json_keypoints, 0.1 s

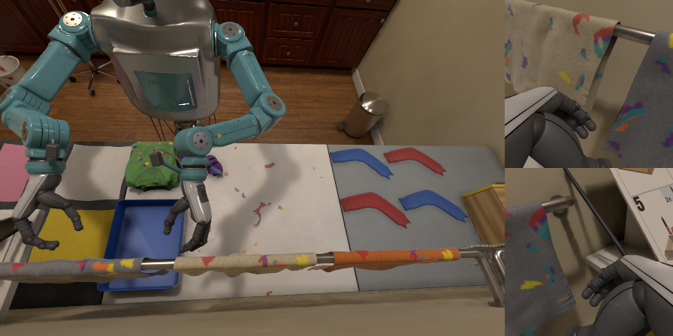R 708 -110 370, 60 55 -57, 67 -74 0, 39, tips 15 20 124, 21 74 125, 4 74 125. L 719 128 364, 61 -55 -57, -67 -74 0, 40, tips 15 -19 124, 21 -75 125, 4 -74 126. Base. Camera 809 250 905, -45 9 -89, 3 100 9
{"right": {"points": [635.9, -176.5, 439.2, 688.2, -88.2, 370.3, 728.3, -132.1, 370.2], "thumb": [15.2, 19.9, 124.0], "index": [20.8, 74.5, 125.0], "middle": [3.9, 74.3, 125.1]}, "left": {"points": [645.5, 193.4, 432.3, 698.7, 105.1, 363.8, 739.0, 150.1, 363.7], "thumb": [15.0, -19.0, 124.3], "index": [20.7, -74.6, 125.3], "middle": [3.9, -74.2, 125.5]}, "base": [0.0, 0.0, 0.000]}

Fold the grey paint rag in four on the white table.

{"right": {"points": [649.8, -179.5, 433.1, 702.2, -91.1, 364.3, 742.4, -135.1, 364.2], "thumb": [15.2, 19.9, 124.1], "middle": [4.1, 74.5, 125.2]}, "left": {"points": [658.5, 192.4, 425.2, 711.6, 104.1, 356.8, 752.0, 149.1, 356.7], "thumb": [14.7, -19.0, 124.4], "middle": [3.9, -74.5, 125.6]}, "base": [-0.2, 0.0, 0.000]}
